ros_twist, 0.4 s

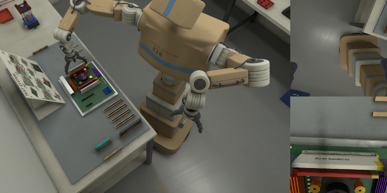R 291 -565 75, 1 2 -100, -94 35 0, 126, tips 0 -73 146, 0 71 146. L 369 254 360, 0 0 -100, 0 -100 0, 126, tips 0 75 146, 0 -74 147. Base. Camera 811 318 1388, -39 -26 -88, -54 84 0

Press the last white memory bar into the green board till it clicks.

right_twist: {linear: {x: 0.000, y: -0.001, z: -0.022}, angular: {x: 0.00, y: 0.00, z: 0.00}}
right_gripper: {position: 0.112}
right_thumb: {thumb_x: 0.000, thumb_y: 0.000, thumb_z: 0.000}
right_index: {index_x: 0.000, index_y: 0.000, index_z: 0.000}
left_twist: {linear: {x: 0.000, y: 0.000, z: 0.000}, angular: {x: 0.00, y: 0.00, z: 0.00}}
left_gripper: {position: 0.126}
left_thumb: {thumb_x: 0.000, thumb_y: 0.000, thumb_z: 0.000}
left_index: {index_x: 0.000, index_y: 0.000, index_z: 0.000}
cmd_vel: {linear: {x: 0.000, y: 0.000}, angular: {z: 0.000}}
